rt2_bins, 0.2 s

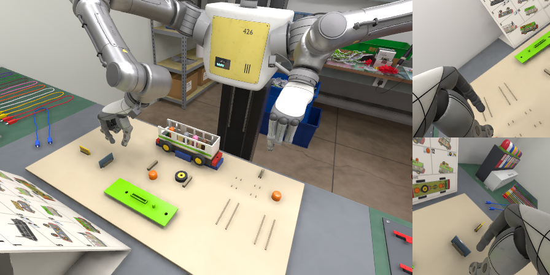R 601 -161 99, 2 -6 -100, 26 -96 7, 11, tips 15 30 134, 17 67 136, 7 47 80, -11 44 72. L 473 257 185, 0 0 -100, -100 1 0, 12, tips 15 -30 134, 16 -71 135, 7 -47 80, -11 -43 71. Base. Camera 943 293 505, -73 -35 -59, -47 88 6

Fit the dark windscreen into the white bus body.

0 141 114 119 127 129 98 241 128 130 128 128 127 127 128 128 128 128 128 127 128 128 128 128 128 128 224 128 128 128 128 128 128 128 128 128 128 128 128 128 128 128
